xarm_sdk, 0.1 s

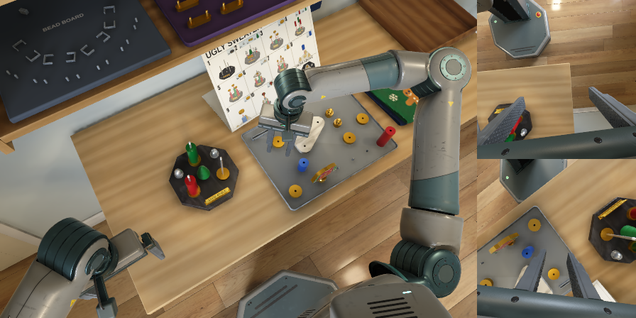R 515 -181 172, -5 6 -100, 74 68 0, 42. L 405 298 312, 0 0 -100, 0 100 0, 128. Base. Camera 204 151 1054, 36 -22 -91, -55 -84 -1
right.set_servo_cartesian([514.5, -180.7, 172.4, 179.8, -4.5, 132.6])
right.set_gripper_position(281)
left.set_servo_cartesian([405.0, 297.6, 311.9, -179.9, -0.1, -179.9])
left.set_gripper_position(850)
base.move(0.0, 0.0, 0.0)

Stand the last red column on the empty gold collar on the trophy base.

right.set_servo_cartesian([493.7, -244.7, 167.5, 180.4, -8.5, 135.3])
left.set_servo_cartesian([404.9, 297.5, 311.8, -180.0, -0.1, -179.9])
base.move(0.0, -0.2, 0.0)
